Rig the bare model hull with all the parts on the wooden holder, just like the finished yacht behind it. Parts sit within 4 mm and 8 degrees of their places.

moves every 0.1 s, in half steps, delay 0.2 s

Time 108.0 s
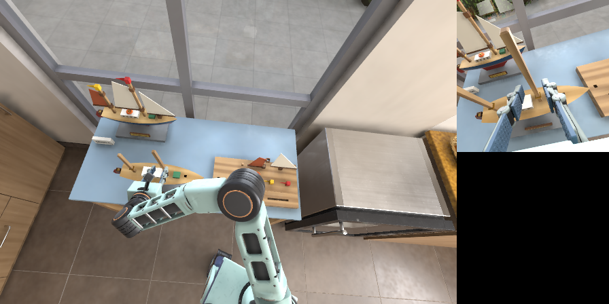C565 R447707314504565576600500495039e519613274

R576518518496476500500
R588524527496472500500
R595528531494470500500
R599530534494468498500e625484482
R597530535496470498500e623494478
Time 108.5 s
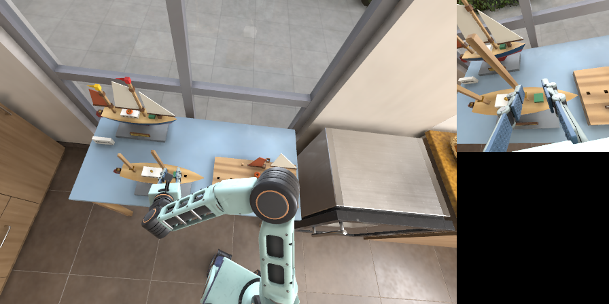C565 R465710317489567573599500515039e544606272

R597528537496472498500e618500473
R597524537496472498500e612504467
R597520539498474500500e604506464
R597516541498476500500e595510458
R599506540498480500500
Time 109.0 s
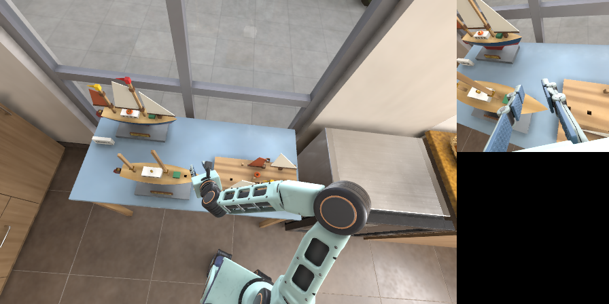C565 R491717327470570565591501542039e576606265

R601494540500484500500
R601482534500488498500
R598474526498490498500
R600468520496492498500
R599468514496492498500
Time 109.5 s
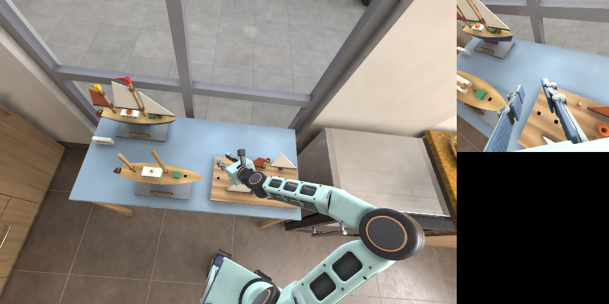C565 R518716338460571558583501556039e592604250

R599470512498490496500
R603472510496488496500
R605480508496486496500
R603486508496482496500e525512488
R603496508496480496500e534526499
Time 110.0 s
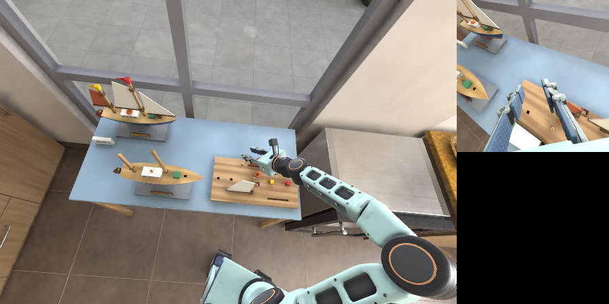C565 R546707342456574551577501564039e594600240

R609506508496478496500
R605518506496472496500
R603528508496468494500
R595540509498468494500
R591550509498466494500
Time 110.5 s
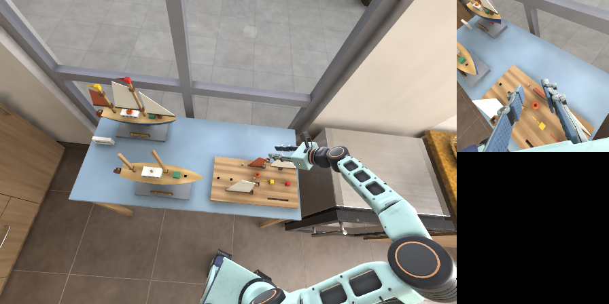C565 R575708344448577538560502580039e605611244

R587556507498464494500
R583562510498464494500
R579566510500464496500
R571570511500464496500
R557566510500468496500
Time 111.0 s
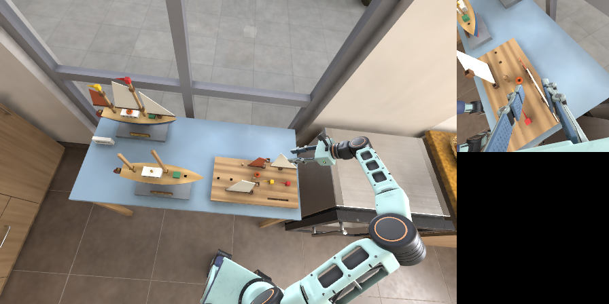C565 R599723347442580517530501595039e612638259

R541560509500474496500
R513554507502484496500
R483554507502492498500
R462558507
R450566508
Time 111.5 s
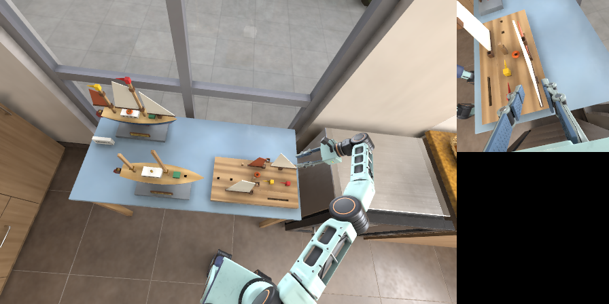C565 R609740349441581503507501600039e607663273

R456554505e505498492
R468538502e505500492
R484518501e504500496
hold
hold
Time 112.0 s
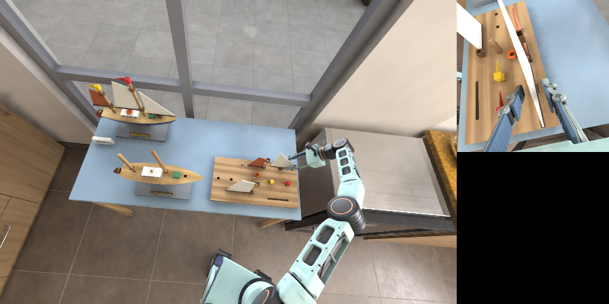C565 R598754350441581503506500600039e607664272

R496520502
R490538503500500498500
R486548501
R488544501
R490538501500502500500
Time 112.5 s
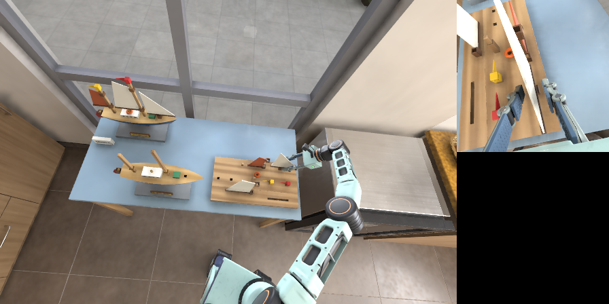C565 R597759350442581503506501600039e606668273

R494526500
hold
R500504500
hold
R500500500500500500461
